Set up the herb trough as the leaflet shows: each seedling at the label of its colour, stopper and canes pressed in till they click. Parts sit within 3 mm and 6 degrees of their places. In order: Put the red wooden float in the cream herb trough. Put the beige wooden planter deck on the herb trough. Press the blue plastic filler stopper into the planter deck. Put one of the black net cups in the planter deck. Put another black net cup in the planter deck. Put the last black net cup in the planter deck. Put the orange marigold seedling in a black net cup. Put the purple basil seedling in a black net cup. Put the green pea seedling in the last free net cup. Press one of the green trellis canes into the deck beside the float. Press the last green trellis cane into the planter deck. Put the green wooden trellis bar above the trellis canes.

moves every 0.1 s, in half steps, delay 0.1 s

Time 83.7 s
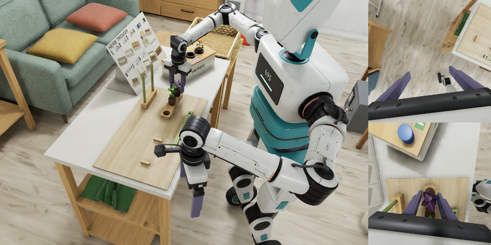C545 R501754568500600500588500452039e560669612 L512700378500600500478500598128e581650356

hold
R500500500500500500492
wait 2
R500472500
R501442501
R505428515500498500500
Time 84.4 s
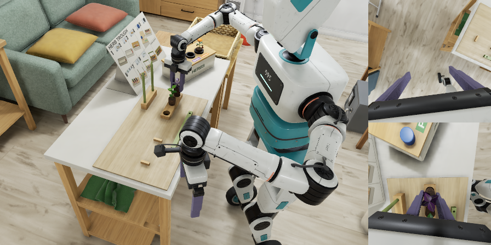C545 R501748568499600500588501452039e561667612 L511700378500600500478500598128e581650356

R508428529499494499500
R515434555499488499500
R520442578501482499500
R525448591501480499500
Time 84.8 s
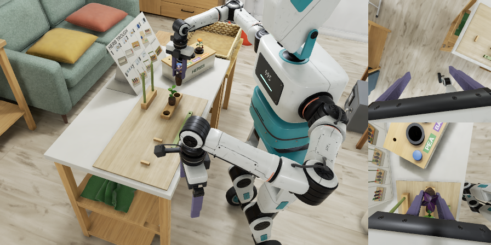C545 R504734579499600499592500460039e571664616 L511700378500600500478500598128e581650356

R527450592501480499500
R527456595500480500500
R527464598501478499500
R527468601501478499500e543500507
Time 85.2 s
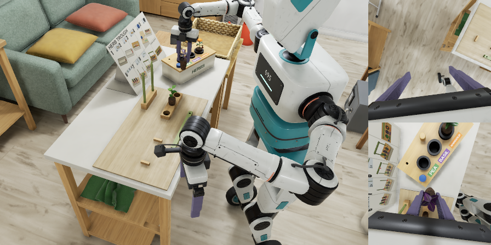C545 R510724600500600499597500475039e583662618 L512700378500600500478500598128e581650356

R526470599503478500500e536504503
R526470599501478501500e533504503
R527474598501478499500
R525494591501480499500
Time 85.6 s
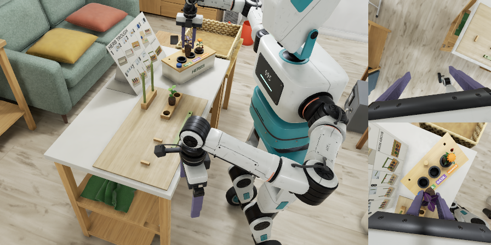C545 R516717622500600499600500491039e590663619 L512700378500600500478500598128e581650356

R520518578503482500500
R515538555503486500500
R508548529
R503534511
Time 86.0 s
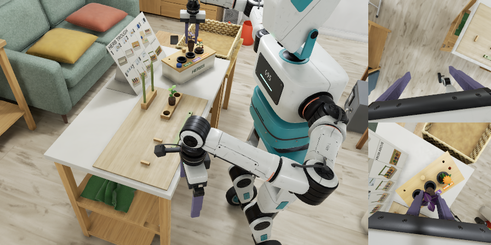C545 R519726634501600500600499501039e592662619 L512700378500600500478500598128e581650356

R500512503
R500500500
hold
R500504500
R500522500
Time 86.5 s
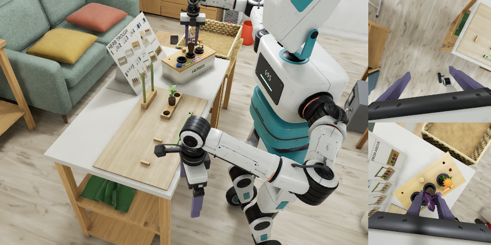C545 R519726635500600500600500501039e593662619 L512700378500600500478500598128e581650356

R500542500499498501500
R499552499
R501550499
R500538500e499508501
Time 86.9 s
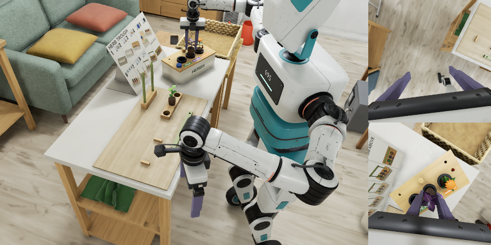C545 R519736635500600499600500502039e592662619 L512700378500600500478500598128e581650356

R500526500500500500515
R499512499
hold
R500500500
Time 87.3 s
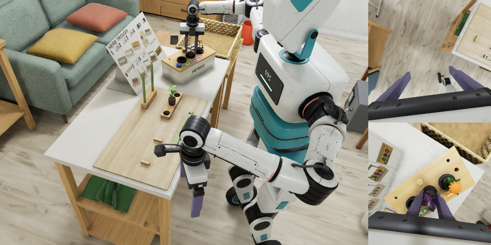C545 R519740634500600499600500502039e592663619 L511700378500600500478500598128e581650356

hold
hold
hold
hold
R500472500
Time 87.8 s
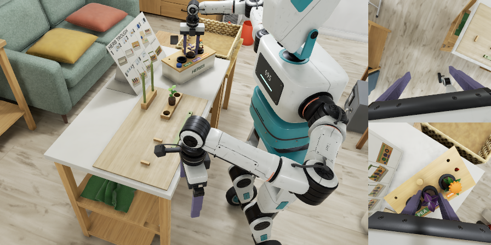C545 R519740635500600499600500502054e592663619 L512700378500600500478500598128e581650356

R500442500
R500428500
R500428497
R497428489
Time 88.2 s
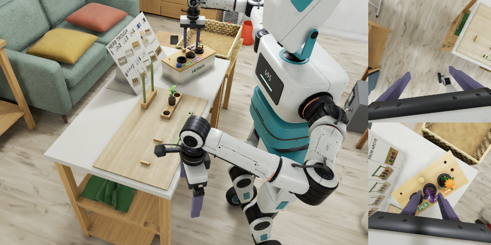C545 R519724634500600499600500502054e593662619 L512700378500600500478500598128e581650356

R492434473
R485454448500498500500
R478478426500494500512
R475502412500494500500e475506501
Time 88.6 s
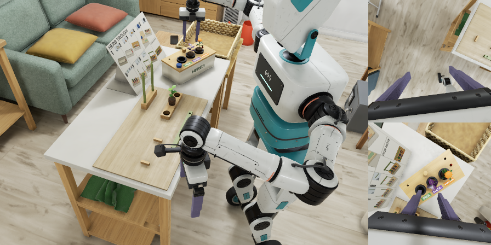C545 R516716624499600500600501504054e590662619 L512700378500600500478500598128e581650356

R472518404499494499500e473508500
R470522399499494499500e464504497
R470524399500494500500
R472524401500494500500
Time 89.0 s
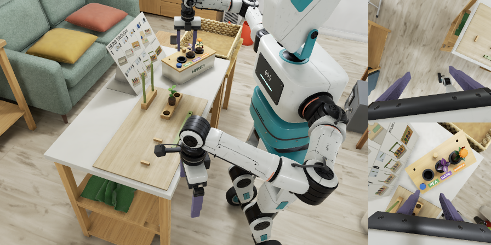C545 R510720603500600500600500508066e583663618 L512700378500600500478500598128e581650356

R472522401497494500500
R472522401497494500500
R472522401500494500500
R470522399500494500500
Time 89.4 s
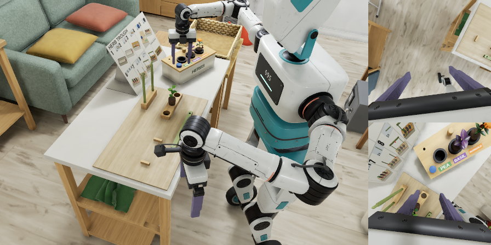C545 R504725581500600500599500512066e570664616 L512700378500600500478500598128e581650356

R470522399499492501500
R470524402499492501500
R472524404497494500500e428504466
R476520416499496499500
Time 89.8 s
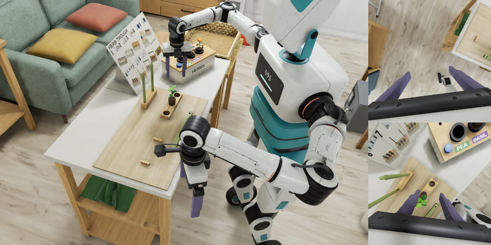C545 R498730559500600500598500517066e554666609 L512700378500600500478500598128e581650356

R480514436500496500500
R490510464
hold
R500500500499500501500
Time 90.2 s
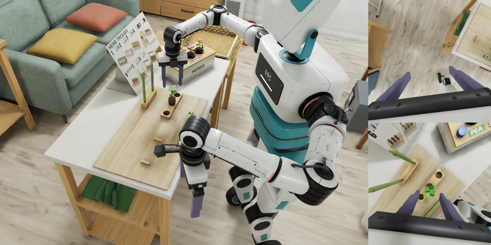C545 R495732550500600500598500519066e547667604 L512700378500600500478500598128e581650356

hold
R500504500
R501524501
R501546501
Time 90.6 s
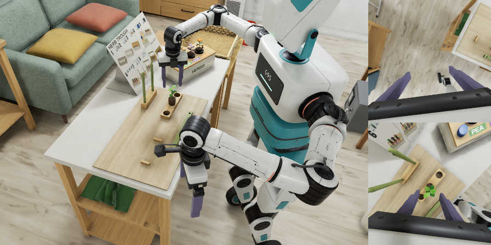C545 R495734550500600500598500519066e548667605 L512700378500600500478500598128e581650356

R500558500
R499562499
R500560500
R500554500
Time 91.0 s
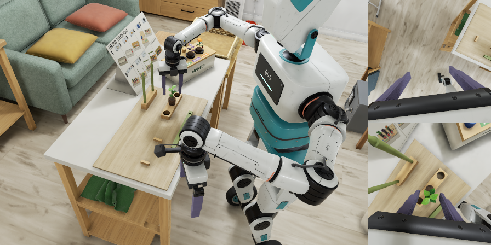C545 R495747550500600500598500519066e547671604 L512700378500600500478500598128e581650356

R500542500
R500530500
hold
R500504500
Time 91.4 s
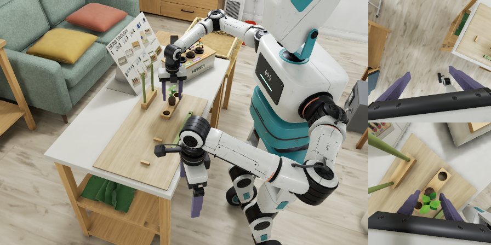C545 R495754550500600500598500519066e547673603 L512700378500600500478500598128e581650356

hold
R500500500500500500467
hold
hold
hold
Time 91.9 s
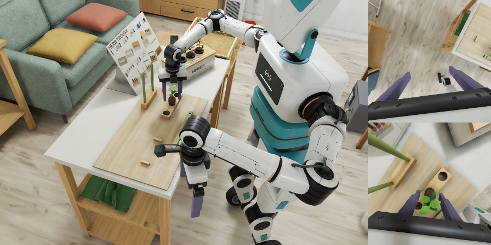C545 R495754550500600500598500519041e547673603 L512700378500600500478500598128e581650356

hold
hold
R500500500500500500492
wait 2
R500470500
R500440503
R504426517500502500500
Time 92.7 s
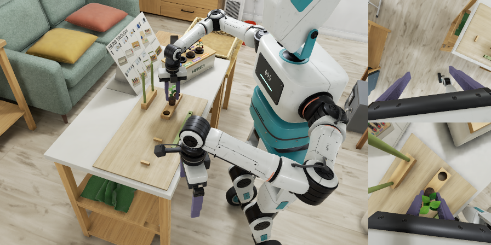C545 R495750550500600500598500519039e547671604 L511700378500600500478500598128e581650356

R507428534500504500500
R511440565500508500500
R515454590500512500500
R517462603499516499500
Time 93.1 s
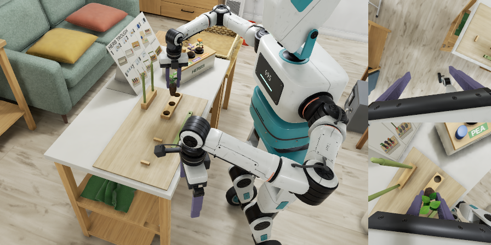C545 R497736561499600499599501515039e557667610 L511700378500600500478500598128e581650356

R517462605501516499500
R516460604501514499500
R517460603501514499500
R517462603500516500500
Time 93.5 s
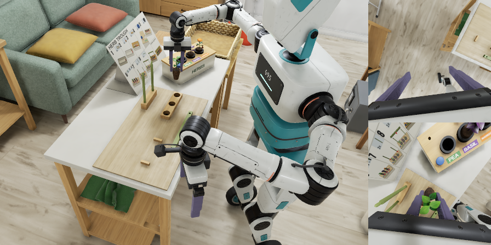C545 R501726586500600499600500502039e570664616 L512700378500600500478500598128e581650356

R517462605501516501500
R517462605503514500500
R517466603501514499500
R515486593501514499500e517502505
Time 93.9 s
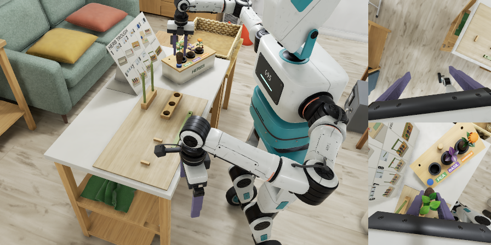C545 R504719606500600499600500492039e579662617 L512700378500600500478500598128e581650356

R512512582503512500500e516504504
R510538558503508500500e513502504
R504550534501504501500e511500502
R502534515e506502503
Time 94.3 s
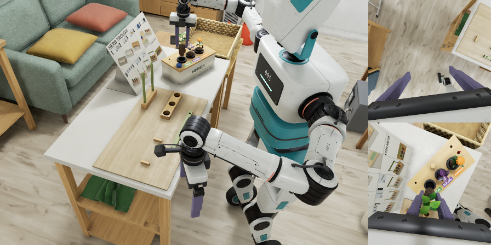C545 R507723621500600499599500484039e582663618 L511699378500600500478500598128e581650356

R502512504
hold
hold
R501520499
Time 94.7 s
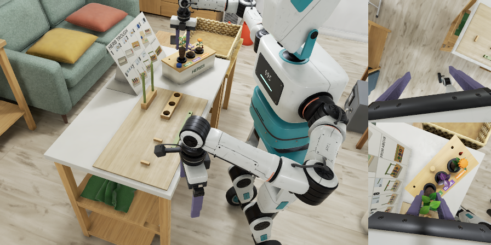C545 R507726623499600500599501484039e582663618 L512700378500600500478500598128e581650356

R501542499
R500552500
R499550499500500500500
R499540499
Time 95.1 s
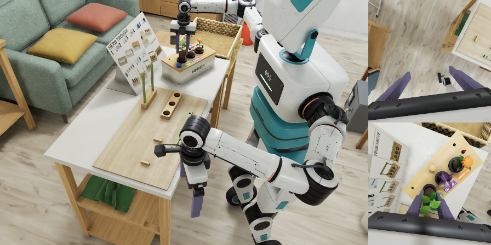C545 R507735622500600500599500484039e582663618 L512700378500600500478500598128e581650356

R500528500500500500515
R501516501
R500504500
hold
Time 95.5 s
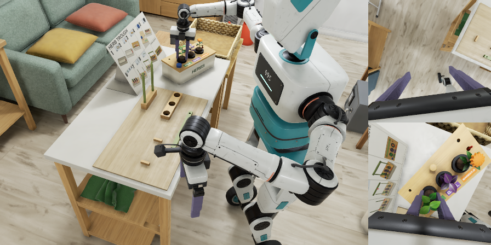C545 R507740622500600500599500484054e581663618 L512700378500600500478500598128e581650356

hold
hold
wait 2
R500472500
R500444500
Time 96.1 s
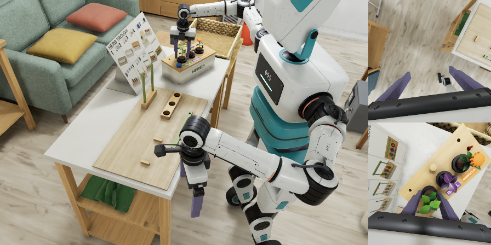C545 R507739622500600500599500484054e582663618 L512700378500600500478500598128e581650356

R500430500
R500430500
R499428499
R497428494
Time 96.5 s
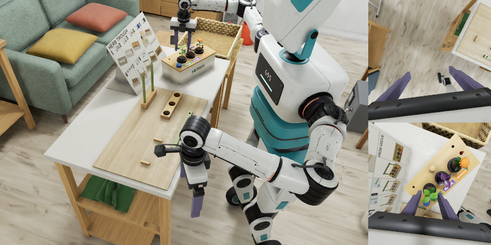C545 R507724622499600500599501484054e582663618 L512700378500600500478500598128e581650356

R488434481
R473444464
R457474447
R446504437501500499486
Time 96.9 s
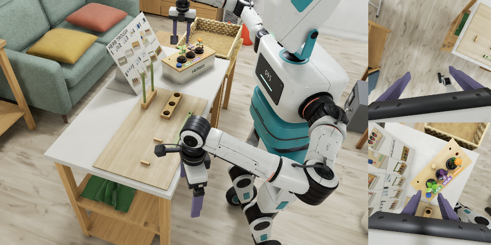C545 R501711615500600500599500484054e574663617 L512700378500600500478500598128e581650356

R439528433
R436538431
R436544428e438504476
R435544429499500501500e438502473 Le497504500
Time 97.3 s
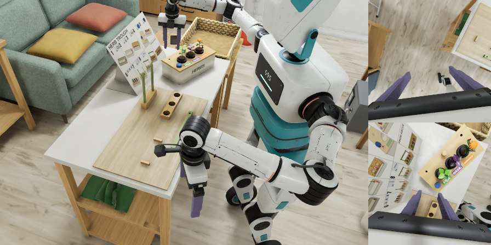C545 R490717602501600500599499484040e560664612 L511700378500600500478500598128e581649356

R437544426
R439542425
R446542420
R453542419
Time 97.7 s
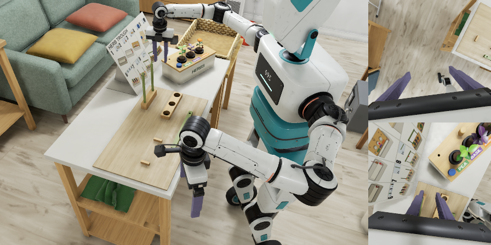C545 R476726585501600500599499484040e547666604 L512700378500600500478500598128e581650356

R462548417
R472554421
R483552433
R489544450
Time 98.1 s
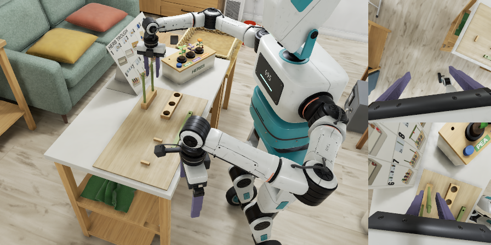C545 R469739566501600500599499484040e537671596 L511700378500600500478500598128e581650356

R495524473
R500508492
hold
hold
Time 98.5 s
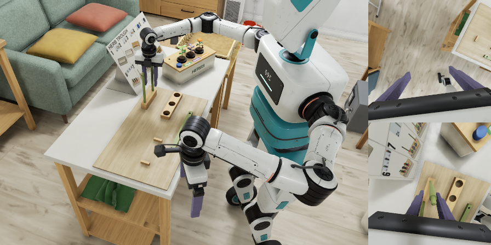C545 R468742563500600500599500484040e536672594 L512700378500600500478500598128e581650356

R502498515
R506500532
R507500539
R506500535
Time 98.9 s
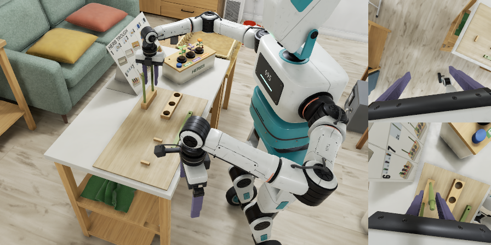C545 R469742568500600500599500484040e539672597 L512700378500600500478500598128e581650356

R502500521500502500500
hold
R501500501
R501500501500500500460
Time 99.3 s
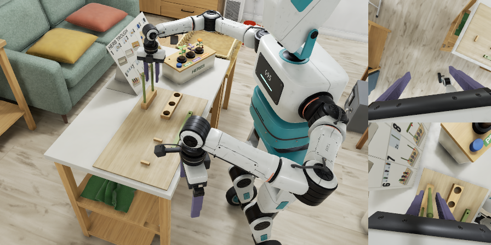C545 R469742571500600500599500483040e540672598 L512700378500600500478500598128e581650356

hold
hold
hold
hold
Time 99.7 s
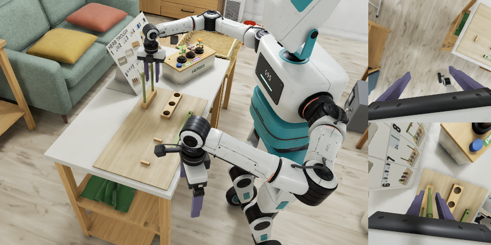C545 R470742571500600500599500483018e540672598 L512700378500600500478500598128e581650356

hold
hold
hold
R500470500
R500440500
